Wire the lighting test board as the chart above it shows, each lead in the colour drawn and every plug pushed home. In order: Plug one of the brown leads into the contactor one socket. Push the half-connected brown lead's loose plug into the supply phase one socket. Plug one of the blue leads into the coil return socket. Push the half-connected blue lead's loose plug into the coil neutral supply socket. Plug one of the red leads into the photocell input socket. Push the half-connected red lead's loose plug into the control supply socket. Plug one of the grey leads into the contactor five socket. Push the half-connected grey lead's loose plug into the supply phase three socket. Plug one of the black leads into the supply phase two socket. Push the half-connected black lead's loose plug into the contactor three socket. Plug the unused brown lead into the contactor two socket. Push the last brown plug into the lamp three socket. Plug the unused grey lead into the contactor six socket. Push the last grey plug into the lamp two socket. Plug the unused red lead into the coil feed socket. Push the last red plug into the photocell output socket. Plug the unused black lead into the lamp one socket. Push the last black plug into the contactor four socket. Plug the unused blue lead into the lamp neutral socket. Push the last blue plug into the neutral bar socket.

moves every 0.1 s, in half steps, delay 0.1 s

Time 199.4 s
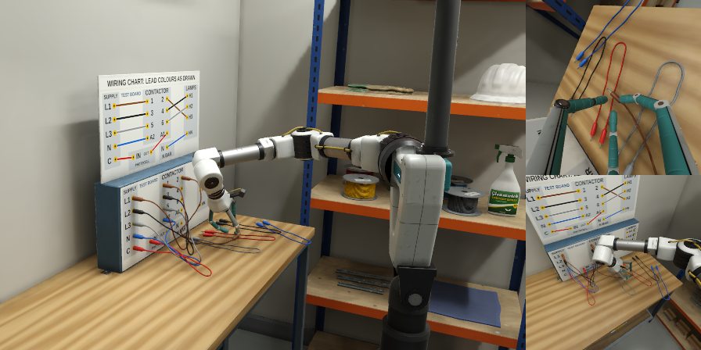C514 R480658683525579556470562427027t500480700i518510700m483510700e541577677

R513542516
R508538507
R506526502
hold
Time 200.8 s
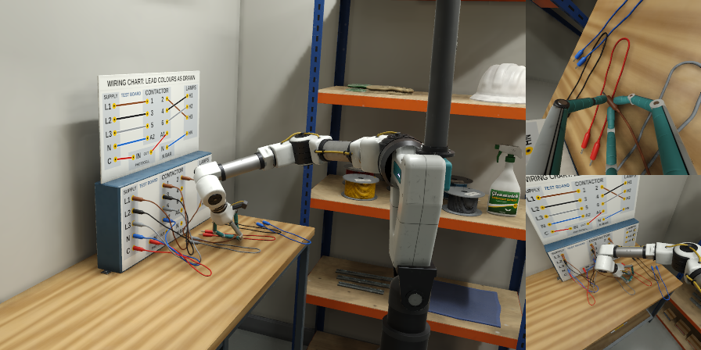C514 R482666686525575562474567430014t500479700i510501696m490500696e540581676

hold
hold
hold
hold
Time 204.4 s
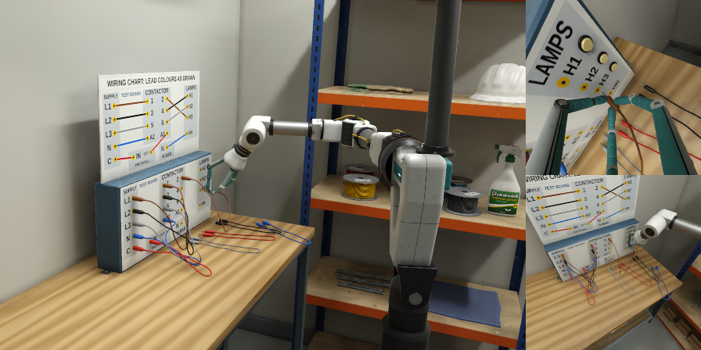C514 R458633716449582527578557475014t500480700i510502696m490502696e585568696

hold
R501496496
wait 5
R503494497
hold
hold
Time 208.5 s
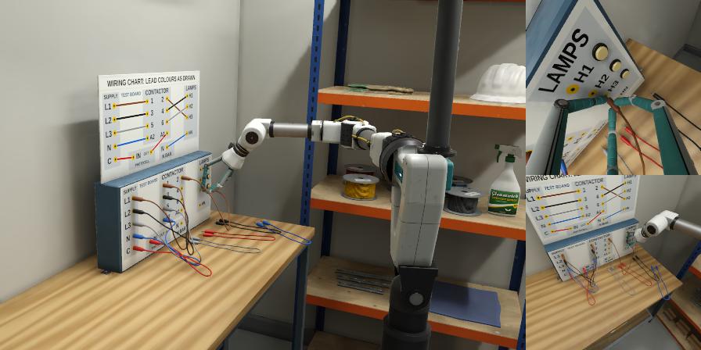C514 R453633719443579522578561486014t500480700i509503695m489504696e584569696

R489494500
hold
R492492499
hold
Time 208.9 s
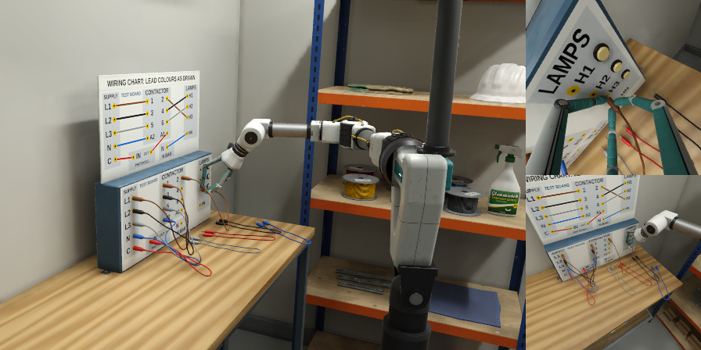C514 R453633719443579522578561486014t500480700i509503695m489503696e583569696

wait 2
R497494497i489495496m512495496
R501494496i500500501m500500501
R504496495t500499500i501500500m499500500
R509498493t500498500i501500500m499501500
R517500489499506497500i501500499
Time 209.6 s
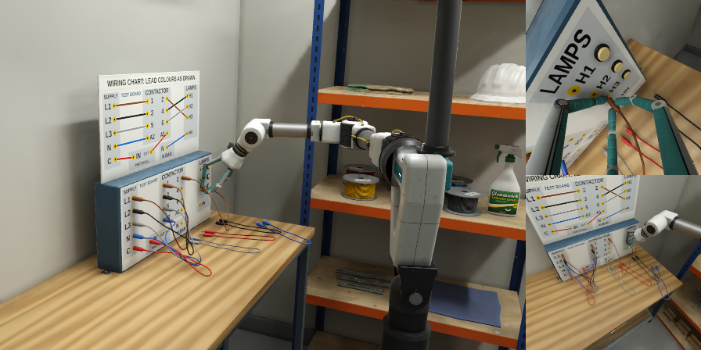C514 R453633719442579522578561486017t500480700i511504696m487504697e584569696

R522500487498512495500t500498500m500501499
R524500486496518492500t500499500
R524500487497520490500
Ri503503502m498502502
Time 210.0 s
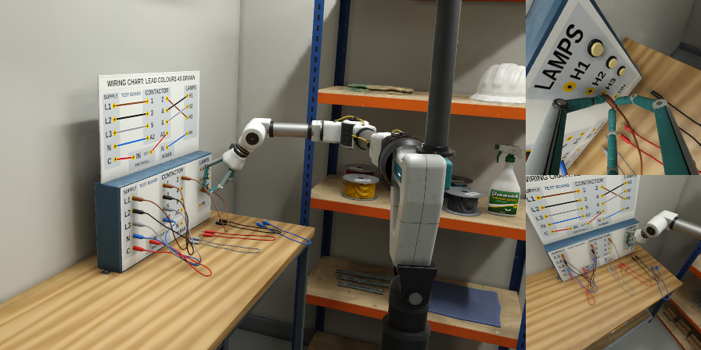C514 R455633718445580524578559481019t500478700i511504696m487505696e584569696

Rt500501500i505505503m496504503
hold
hold
hold
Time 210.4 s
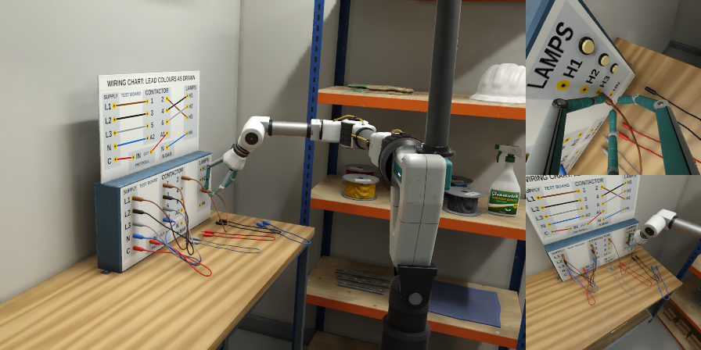C514 R457634717449582527579557476026t500477700i515508698m484508698e584568696

Ri484491498m516492498
hold
Ri487493498
Rm507496498
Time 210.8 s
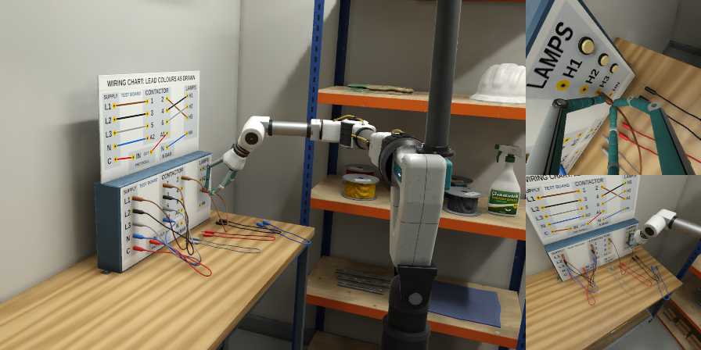C514 R458634717449582527579557476011t500477700i506502698m493503698e584568696

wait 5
R494496500
R486494503e484494498
R479494505
R474492507
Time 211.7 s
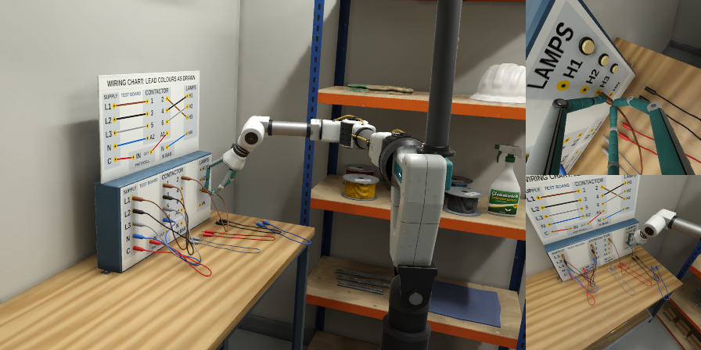C514 R457634717450582527579556476011t500478700i505504698m494505698e582568696

R478494507i492493496m508493497
R482496504i488486494m512487494
Ri484479490m516479490
Ri485475489m516475489
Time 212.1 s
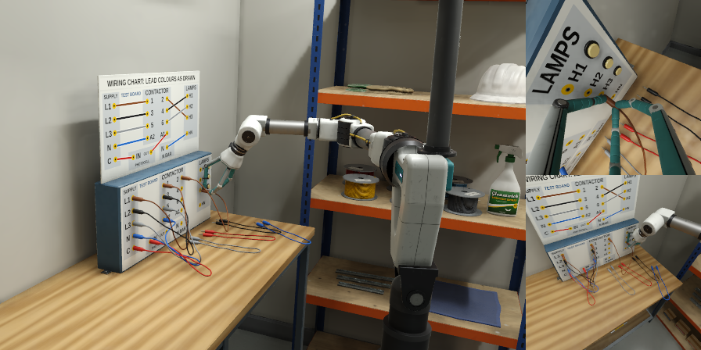C514 R455633718450583527579556476014t500478700i504508698m494508699e580567695

Ri485475488m516477488
Ri485476488
hold
hold
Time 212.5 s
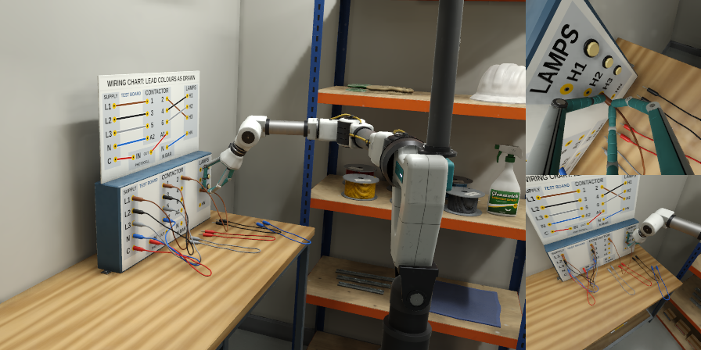C514 R455634718450583527579556476009t500476700i503500696m495500697e580567695

R491494501t500506499i517512503m486512503
R496494501i520515504m483514504
R501494498t500506499i521515504m482515504
R514498492t500501500i507506502m493505502
